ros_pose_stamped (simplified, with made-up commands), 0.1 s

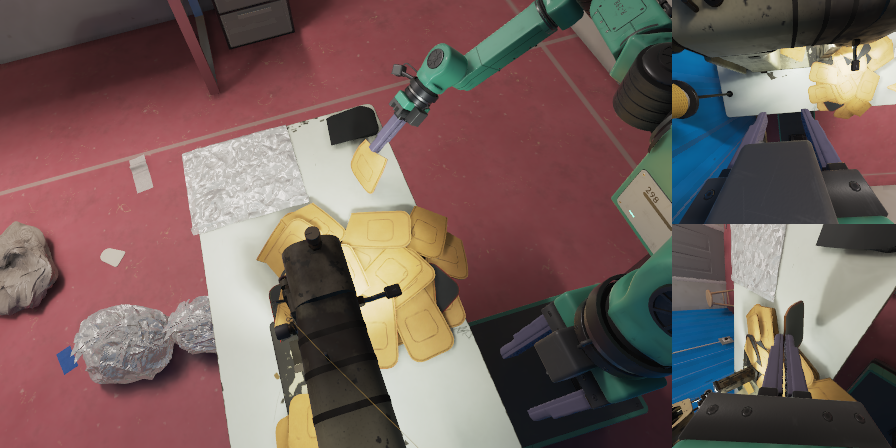R 382 -494 135, 69 13 -71, -70 -13 -70, 2. L 414 94 485, 21 0 -98, 1 -100 0, 50. Camera 577 131 968, -5 -48 -87, -96 27 -9
right_pose: {position: {x: 0.3824, y: -0.4936, z: 0.1353}, orientation: {x: -0.711, y: 0.592, z: -0.243, w: 0.291}}
right_gripper: {position: 0.0023}
left_pose: {position: {x: 0.4135, y: 0.0938, z: 0.4849}, orientation: {x: 0.995, y: 0.003, z: 0.104, w: 0.001}}
left_gripper: {position: 0.0497}

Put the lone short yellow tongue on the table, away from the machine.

right_pose: {position: {x: 0.3818, y: -0.5305, z: 0.1216}, orientation: {x: -0.692, y: 0.603, z: -0.258, w: 0.300}}
right_gripper: {position: 0.0000}
left_pose: {position: {x: 0.4135, y: 0.0937, z: 0.4853}, orientation: {x: 0.995, y: 0.003, z: 0.104, w: 0.001}}
